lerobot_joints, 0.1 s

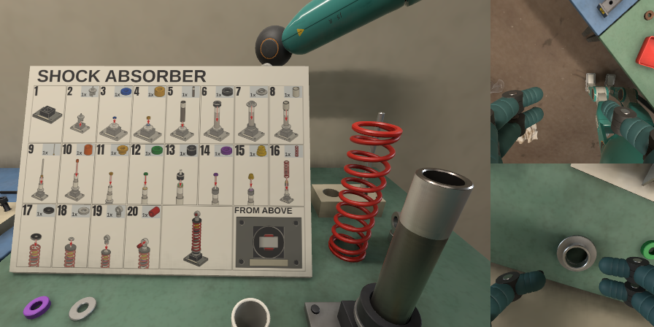R joints 77 83 -86 88 -89 64 137, 481 -466 61, 6 -8 -100, 40 92 -5, 48, tips 0 -33 130, 12 32 130, -12 32 131. L joints 82 96 -43 129 -65 100 -32, 319 301 311, 0 0 -100, 0 -100 0, 60, tips 0 39 145, 12 -38 146, -12 -38 146. Torso joints 471. Base. Head -46 25. Camera 172 -66 275, 63 -65 -42, -72 -70 0
{"right_j1.pos": 77.4, "right_j2.pos": 82.6, "right_j3.pos": -86.4, "right_j4.pos": 87.7, "right_j5.pos": -88.6, "right_j6.pos": 63.7, "right_j7.pos": 136.8, "right_grip.pos": 38, "right_thumb_x.pos": 0.0, "right_thumb_y.pos": -33.2, "right_thumb_z.pos": 129.8, "right_index_x.pos": 11.5, "right_index_y.pos": 31.8, "right_index_z.pos": 130.5, "right_middle_x.pos": -11.5, "right_middle_y.pos": 32.5, "right_middle_z.pos": 131.1, "left_j1.pos": 81.7, "left_j2.pos": 96.1, "left_j3.pos": -42.9, "left_j4.pos": 128.9, "left_j5.pos": -64.7, "left_j6.pos": 99.9, "left_j7.pos": -32.0, "left_grip.pos": 47, "left_thumb_x.pos": 0.0, "left_thumb_y.pos": 39.0, "left_thumb_z.pos": 145.3, "left_index_x.pos": 11.5, "left_index_y.pos": -37.7, "left_index_z.pos": 146.1, "left_middle_x.pos": -11.5, "left_middle_y.pos": -37.7, "left_middle_z.pos": 146.1, "t1.pos": 470.6, "forward.pos": 0.0, "left.pos": 0.0, "turn_left.pos": 0.0, "pan.pos": -45.7, "tilt.pos": 24.7}

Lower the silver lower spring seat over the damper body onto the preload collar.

{"right_j1.pos": 76.8, "right_j2.pos": 81.5, "right_j3.pos": -86.4, "right_j4.pos": 86.2, "right_j5.pos": -88.6, "right_j6.pos": 63.2, "right_j7.pos": 136.2, "right_grip.pos": 39, "right_thumb_x.pos": 0.0, "right_thumb_y.pos": -33.6, "right_thumb_z.pos": 130.3, "right_index_x.pos": 11.5, "right_index_y.pos": 32.3, "right_index_z.pos": 130.6, "right_middle_x.pos": -11.5, "right_middle_y.pos": 32.7, "right_middle_z.pos": 130.7, "left_j1.pos": 81.7, "left_j2.pos": 96.1, "left_j3.pos": -42.9, "left_j4.pos": 128.9, "left_j5.pos": -64.7, "left_j6.pos": 100.0, "left_j7.pos": -32.0, "left_grip.pos": 48, "left_thumb_x.pos": 0.0, "left_thumb_y.pos": 39.3, "left_thumb_z.pos": 145.4, "left_index_x.pos": 11.5, "left_index_y.pos": -38.0, "left_index_z.pos": 146.1, "left_middle_x.pos": -11.5, "left_middle_y.pos": -38.0, "left_middle_z.pos": 146.1, "t1.pos": 470.6, "forward.pos": 0.0, "left.pos": 0.0, "turn_left.pos": 0.0, "pan.pos": -45.7, "tilt.pos": 24.7}
